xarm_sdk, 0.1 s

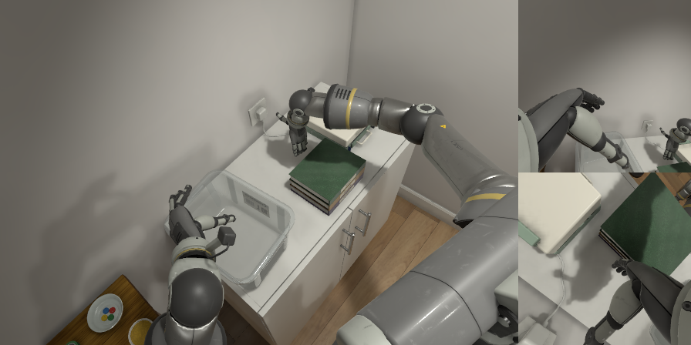R 729 -331 937, 79 0 -62, -62 0 -79, 81, tips 12 -31 89, 18 110 90, 3 111 91, -11 111 88, -26 105 71. L 530 97 1265, 27 -75 -61, -96 -17 -22, 81, tips 13 10 103, 18 -89 104, 3 -89 105, -11 -90 102, -24 -88 86. Camera 196 217 1798, 47 -35 -81, -73 -67 -13
right.set_servo_cartesian([728.5, -330.9, 937.3, -128.1, -0.2, -89.9])
right.set_gripper_position(850)
right.move_thumb(12.3, -31.4, 88.9)
right.move_index(17.8, 109.9, 89.6)
right.move_middle(3.2, 110.8, 90.6)
right.move_ring(-10.7, 111.5, 87.8)
right.move_little(-26.0, 104.6, 70.6)
left.set_servo_cartesian([529.7, 97.3, 1264.8, -160.2, -50.0, -95.4])
left.set_gripper_position(850)
left.move_thumb(12.6, 10.3, 103.3)
left.move_index(17.7, -89.0, 104.3)
left.move_middle(3.3, -89.5, 105.3)
left.move_ring(-10.6, -90.1, 102.1)
left.move_little(-23.6, -87.9, 85.7)

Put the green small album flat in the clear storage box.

right.set_servo_cartesian([714.3, -331.2, 926.7, -128.0, -0.2, -89.9])
right.move_thumb(12.4, -31.0, 89.4)
right.move_index(17.7, 110.5, 90.0)
right.move_middle(3.2, 110.8, 90.5)
right.move_ring(-10.6, 111.0, 87.9)
right.move_little(-26.3, 105.3, 69.4)
left.set_servo_cartesian([529.7, 97.4, 1264.7, -160.2, -50.0, -95.4])
